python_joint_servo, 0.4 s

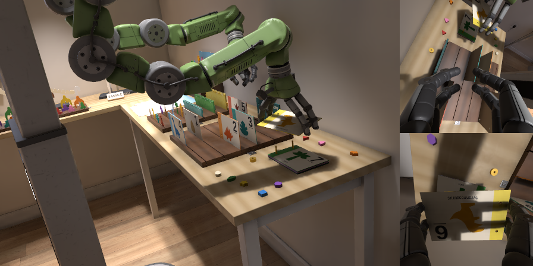R joints 16 -18 65 61 140 126 23, 495 -291 95, 12 6 -99, -13 99 4, 126, tips 19 -81 142, 18 79 143, -18 80 143, -18 -81 142. L joints -8 30 44 22 87 -137 80, 570 -10 179, -28 -51 -82, -92 -11 38, 22, tips 18 19 146, 18 -19 147, -18 -19 146, -18 19 147. Torso joints 731. Base. Camera -173 -1024 454, 44 83 -34, 85 -51 -16
right.servo_j([0.274, -0.318, 1.131, 1.060, 2.451, 2.206, 0.407])
right.gripper.move(0.126)
right.move_thumb(0.019, -0.081, 0.142)
right.move_index(0.018, 0.079, 0.143)
right.move_middle(-0.018, 0.080, 0.143)
right.move_ring(-0.018, -0.081, 0.142)
left.servo_j([-0.142, 0.530, 0.776, 0.387, 1.513, -2.399, 1.399])
left.gripper.move(0.022)
left.move_thumb(0.018, 0.019, 0.146)
left.move_index(0.018, -0.019, 0.147)
left.move_middle(-0.018, -0.019, 0.146)
left.move_ring(-0.018, 0.019, 0.147)
torso.move(0.731)
base.move(0.000, 0.000, 0.000)

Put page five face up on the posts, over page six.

right.servo_j([0.254, -0.156, 0.984, 0.937, 2.387, 2.174, 0.669])
right.move_thumb(0.019, -0.069, 0.146)
right.move_index(0.018, 0.061, 0.149)
right.move_middle(-0.018, 0.064, 0.149)
right.move_ring(-0.018, -0.061, 0.149)
left.servo_j([-0.092, 0.326, 0.783, 0.714, 1.284, -2.384, 0.999])
left.move_index(0.018, -0.020, 0.146)
